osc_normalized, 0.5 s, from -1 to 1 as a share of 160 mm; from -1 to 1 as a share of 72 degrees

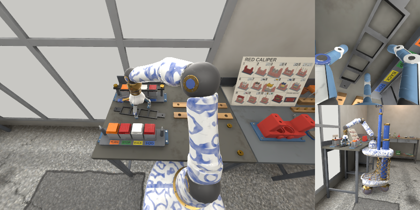R 448 268 880, -1 0 -100, 99 -16 -1, 104, tips 0 -60 147, 52 30 146, -52 30 146. Base. Head 0 50. Camera 17 151 1440, 64 0 -77, 0 -100 0

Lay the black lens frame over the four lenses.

[0.000, 0.002, -0.037, 0.000, 0.000, 0.000, -0.47, 0.000, 0.000, 0.000, 0.000, 0.000, 0.000, 0.001, 0.005, 0.006, 0.000, 0.000, 0.000, 0.000, 0.000]
